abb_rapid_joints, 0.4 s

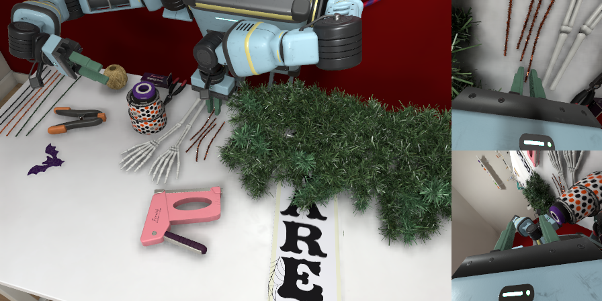R joints 96 75 -53 99 157 -66 39, 493 -283 205, 11 97 -20, -36 -15 -92, 50. L joints 141 4 -105 113 -76 70 94, 351 -44 13, -1 0 -100, -16 -99 0, 13. Torso joints 341. Camera 1084 197 762, -61 -17 -77, -27 96 0
T_ROB_R: MoveAbsJ [95.7,75.4,-53.3,99.5,156.9,-65.9,39.0], vmax, fine, tool0;
T_ROB_R: g_MoveTo 49.9;
T_ROB_L: MoveAbsJ [141.2,4.0,-105.3,112.5,-75.8,70.2,94.0], vmax, fine, tool0;
T_ROB_L: g_MoveTo 13.3;
Set_torso [341.3];

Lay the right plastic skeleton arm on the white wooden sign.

T_ROB_R: MoveAbsJ [95.7,75.3,-53.3,99.4,156.9,-65.9,39.0], vmax, fine, tool0;
T_ROB_L: MoveAbsJ [144.2,5.1,-101.0,110.9,-70.9,74.4,91.6], vmax, fine, tool0;
